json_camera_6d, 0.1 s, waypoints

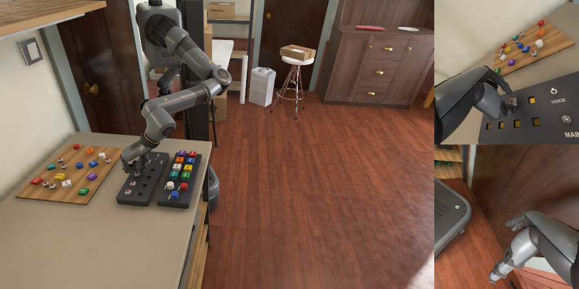R -402 -238 1886, 22 74 63, -90 40 -15, 96, tips 17 -13 122, 29 106 123, 6 107 125, -18 107 121. L -292 92 918, -5 82 57, 97 -8 21, 12, tips 17 -27 124, 25 -66 125, 6 -44 74, -13 -40 66. Base. Camera 1468, 1 -82 -58
{"right": {"position": [-0.402, -0.238, 1.886], "rotation": [0.365, 0.535, -0.762, -0.904, 0.401, -0.151], "gripper": 0.096, "thumb": [0.017, -0.013, 0.122], "index": [0.029, 0.106, 0.123], "middle": [0.006, 0.107, 0.125], "ring": [-0.018, 0.107, 0.121]}, "left": {"position": [-0.292, 0.092, 0.918], "rotation": [-0.223, -0.562, 0.796, 0.973, -0.083, 0.214], "gripper": 0.012, "thumb": [0.017, -0.027, 0.124], "index": [0.025, -0.066, 0.125], "middle": [0.006, -0.044, 0.074], "ring": [-0.013, -0.040, 0.066]}, "base": [0.000, 0.000, 0.000]}

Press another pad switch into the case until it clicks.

{"right": {"position": [-0.402, -0.238, 1.886], "rotation": [0.364, 0.535, -0.762, -0.904, 0.401, -0.151], "gripper": 0.096, "thumb": [0.017, -0.013, 0.122], "index": [0.029, 0.106, 0.124], "middle": [0.006, 0.107, 0.125], "ring": [-0.018, 0.107, 0.121]}, "left": {"position": [-0.292, 0.088, 0.915], "rotation": [-0.214, -0.570, 0.794, 0.976, -0.082, 0.204], "gripper": 0.013, "thumb": [0.016, -0.026, 0.124], "index": [0.025, -0.066, 0.125], "middle": [0.006, -0.044, 0.074], "ring": [-0.013, -0.041, 0.066]}, "base": [0.000, 0.000, 0.000]}
